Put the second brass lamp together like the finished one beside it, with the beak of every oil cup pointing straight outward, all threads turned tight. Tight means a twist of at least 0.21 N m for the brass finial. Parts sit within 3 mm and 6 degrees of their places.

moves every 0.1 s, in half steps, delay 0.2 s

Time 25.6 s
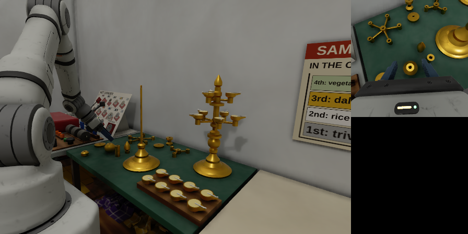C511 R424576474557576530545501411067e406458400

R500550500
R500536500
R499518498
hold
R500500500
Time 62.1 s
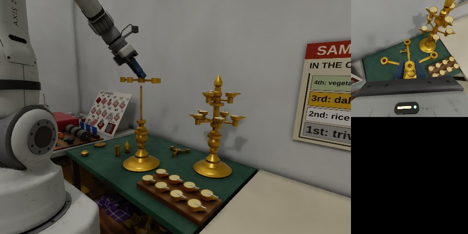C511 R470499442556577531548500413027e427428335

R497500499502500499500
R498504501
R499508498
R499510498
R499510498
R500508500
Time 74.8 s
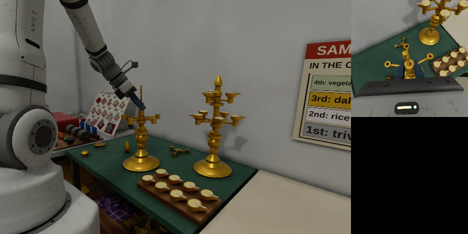C511 R469532442558577527542500409022e429430352

hold
hold
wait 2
R487488494
R473480486
R452482480501502497500
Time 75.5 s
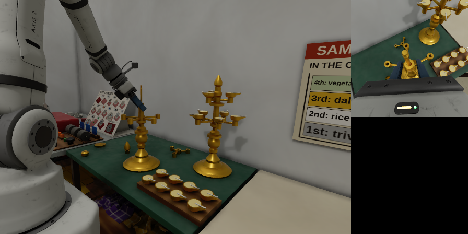C511 R469532442558577527542500409037e429430353

R438494484
R426508502
R419516522500502500537
R416522543500500500500
R414526558
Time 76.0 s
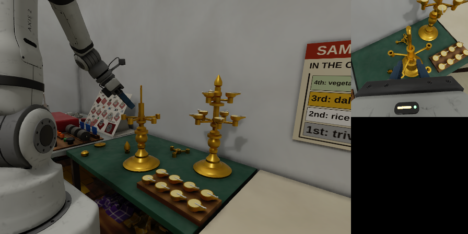C511 R456529439560576527541500409037e426429349

R418532565500496500500
R423540569
R431548571501494502500
R436556571501492502500
R440562570501492502500
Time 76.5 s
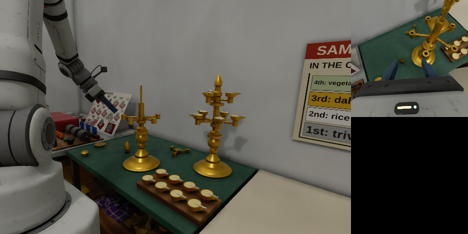C511 R435537453560575527542499409070e418435367

R443566571500492500500
R446568572500490500500
R447568571501490502500
R448568572499490503500
R450566571499490503500
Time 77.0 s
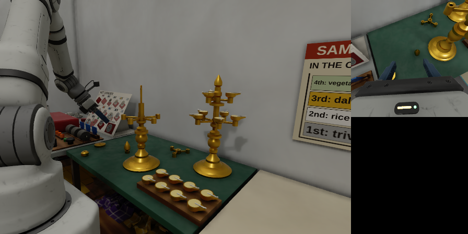C511 R419553472558576531548499412074e407447388

R453562565501492502500
R458552554500494500500
R470538542500494500500
R480526529
R490514514
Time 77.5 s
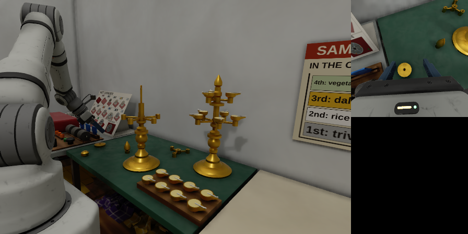C511 R407570489555576534554499416074e399464403

hold
hold
R502498499
hold
hold
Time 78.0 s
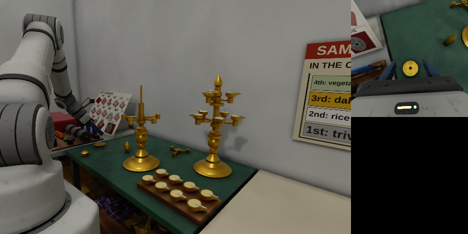C511 R404573493554576535555500417074e397468406

R500514500
R501530502
R501548502
R500554500
R499552498
R500542500
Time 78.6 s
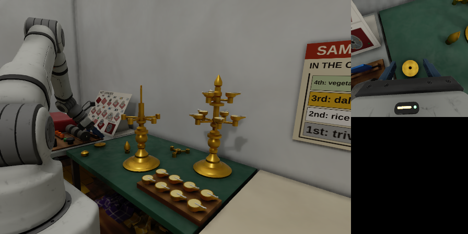C511 R404579493554576535555500417074e396471409

R500532500
R500524500
R500514500
hold
hold
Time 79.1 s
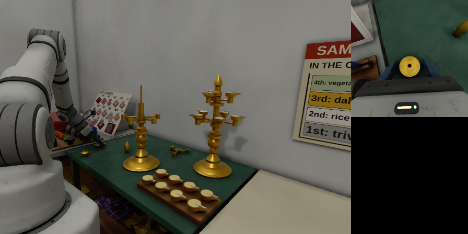C511 R404590493554576535555500417074e395477412

R500498500500498500471
hold
hold
hold
hold
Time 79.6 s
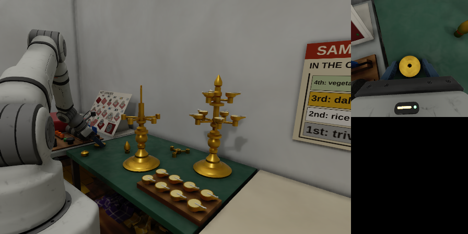C511 R404590493553576536556500417064e395478412

hold
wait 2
R501482497
R506460494
R514434489500502500500
R525420480
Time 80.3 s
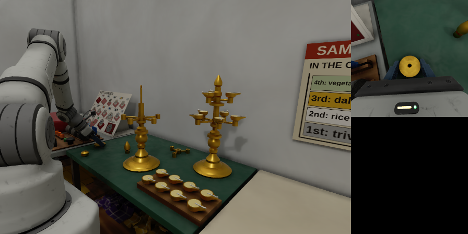C511 R404588493553577536556500417057e395477412

R538414470500504500500
R548412460502504499500
R553412457500504500500
R552412456500506500500
R555414456
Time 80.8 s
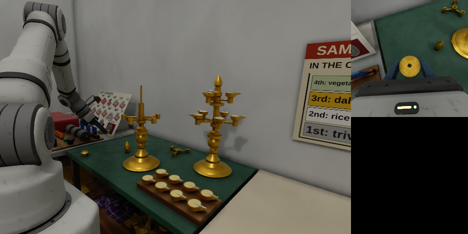C511 R413568486554576535554500416057e402461402

R555414456500504500500
R557414455500504500500
R556416453499506498500
R558418452499506498500
R557418455500506500500
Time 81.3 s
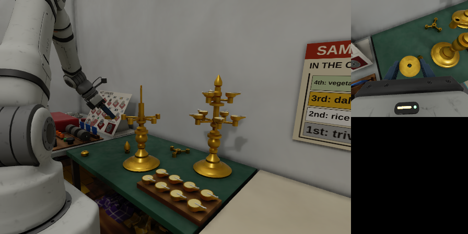C511 R428545474555577533551500414057e412445386

R559416454
R558416452501504497500
R558418452501506497500
R559418454
R559420454500504500500
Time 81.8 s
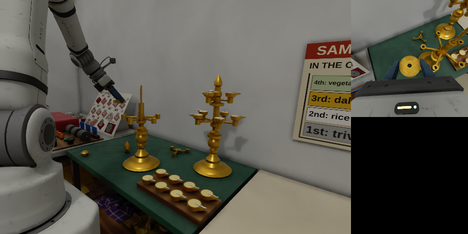C511 R443524462557576531547500412057e421434366

R562422452500504500500
R565430450500506500500
R567438449
R561452455500504500500
R551468461
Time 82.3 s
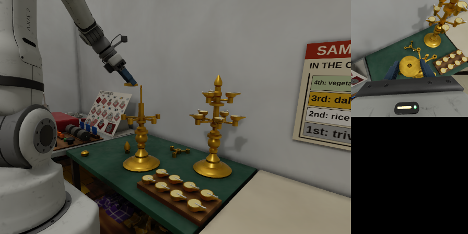C511 R459505449558577528544500410057e426429347

R536488475499504498500
R523500483
R510504494
hold
hold
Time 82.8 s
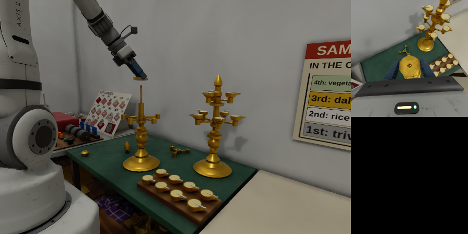C511 R469500442559576527542500409057e427428338

hold
R499500498
R499504498
R500506500
R500508500
R500508500
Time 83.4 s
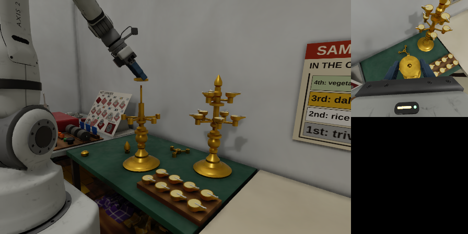C511 R470501441559576527542500409057e428428338

R500508500
R500508500
R500510500
R499510498
R499508498
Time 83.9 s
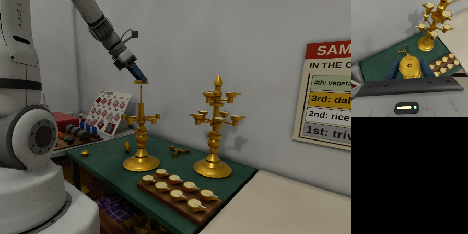C511 R470504442559576527542500409057e428428339

R499508498
R500508500
R500506500
hold
hold
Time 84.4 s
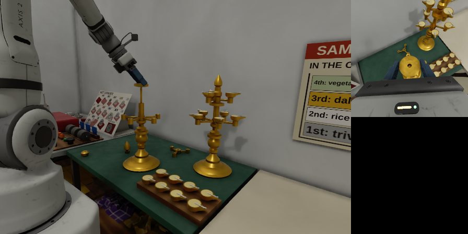C511 R470507442559576527542500409057e428428340

hold
R500514500
R500530500
R500546500
R500554500
R500550500
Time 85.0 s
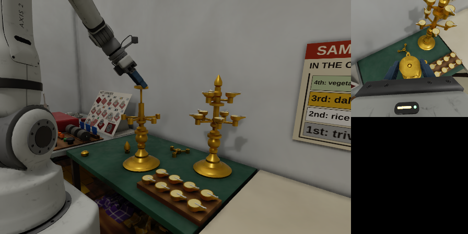C511 R470510442559576527542500409057e428428341

R500540500
R499526498
R499518498
R499508498
R500502500500500500516
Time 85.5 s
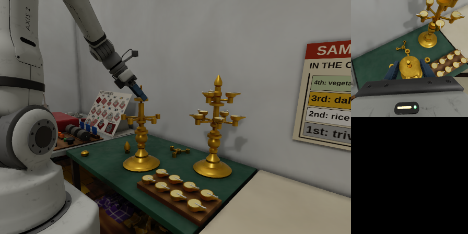C511 R470522442559576527542500409057e428429347

R500500500
hold
hold
hold
hold
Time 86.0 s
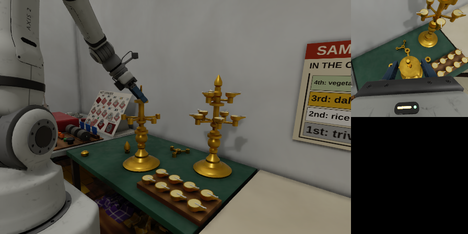C511 R470523442559576527542500409067e428429347

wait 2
R496486498501498502500
R493476497499496503500
R501472502497492507500
R516478511495488510500
R537486522492484514500
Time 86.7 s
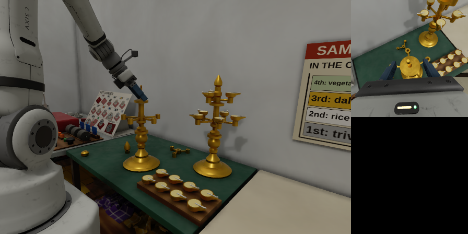C511 R469520441558577528543500410073e428429345

R549494526490482518472
R555506532490478518500
R558516532489476516500
R560530531488472515500
R561546530486470516500
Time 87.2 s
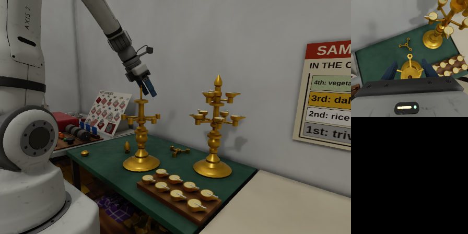C511 R478518447543586529556500417062e431429348

R561566530487470513500
R558580532489470512500
R552590534487472510500
R546592535489474509500
R539592539488478507500
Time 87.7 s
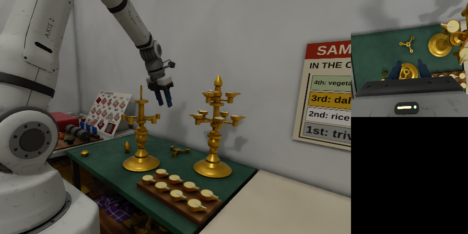C511 R494532455524593527575500434045e443435365

R535592542488480507500
R530594545488482507500
R526594542490484506500
R520586539492486505500
R517576534492488503500
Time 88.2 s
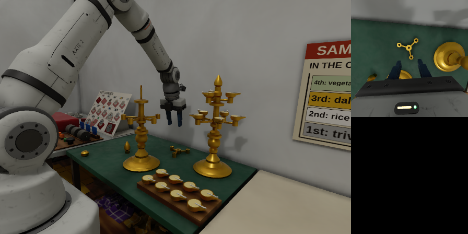C511 R504556465511597520586500450045e458449386

R512556528494492501500
R508538516497494502500
R504518507
hold
hold
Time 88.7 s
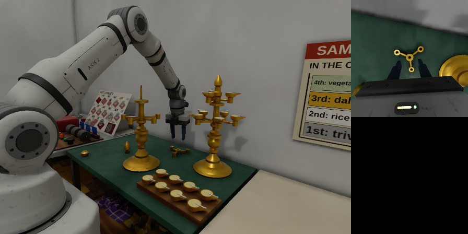C511 R508574474506599514591500458045e465464399

hold
hold
R498518501
R498538501
R500554500
R500554500
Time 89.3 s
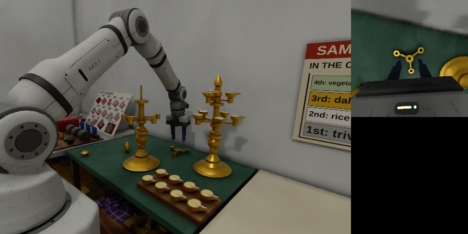C511 R508576474506599514591500459045e466465400

R500546500
R500532500
R500516500
hold
hold
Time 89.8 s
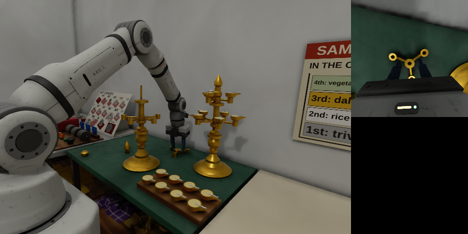C511 R508588474506599514591500459045e468471404

R500498500500500500471
hold
hold
hold
hold
hold
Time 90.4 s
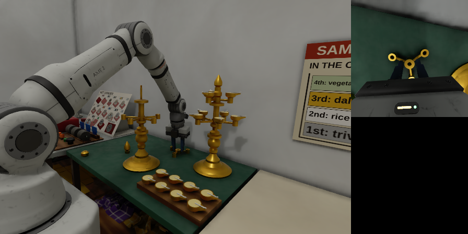C511 R508588474506599514591500459030e468472404

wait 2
R502482499
R503460498
R506434499498502501500
R509416499497506502500
R507400500496510500500
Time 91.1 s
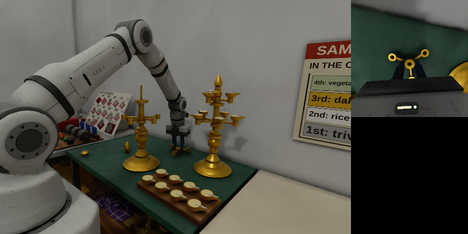C511 R509585474506599514591500458028e468470403

R499394498496516500500
R481396496497522502500
R466398498498526501500
R452402495500528500500
R444404493500530500500
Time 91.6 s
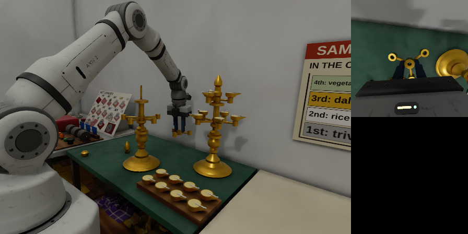C511 R509561473506599510586500448028e463460396

R442408487500530500500
R443408481500530500500
R444410474500528500500
R444410467502528499500
R443414462502528499500
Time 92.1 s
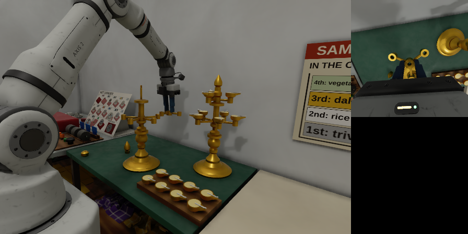C511 R495536471509599508569500427028e452448387

R442416456500528500500
R442422449499528498500
R445426442501526497500
R450430435501524497500
R457436430502522499500
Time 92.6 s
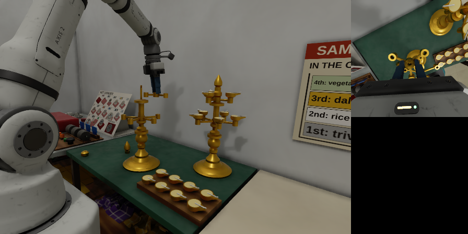C511 R480515460512599506548500412028e441437372

R465452437500520500500
R474466443500516500500
R483486461499510498500
R491498475
R496504490500502500500
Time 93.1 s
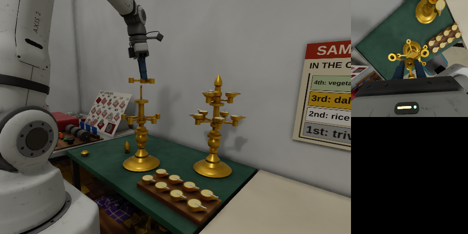C511 R469501444514599505530501405028e433430353

hold
hold
hold
R500500500
R500504500
R500508500
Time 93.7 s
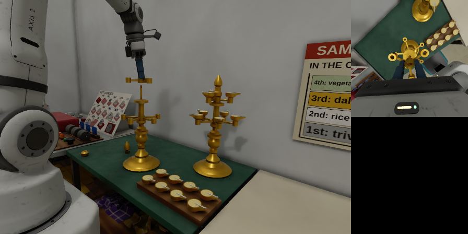C511 R468501441515599505528500404028e432430350

R500508500
R501508497
R501508497
R500508500
R500508500
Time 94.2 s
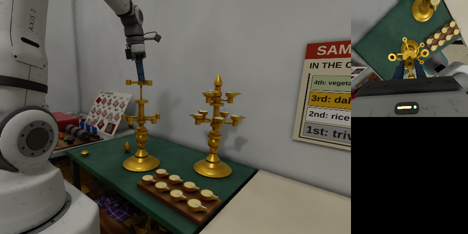C511 R468503441515599505528500404028e433430351

R500508500
hold
hold
hold
R499516498
R499536498
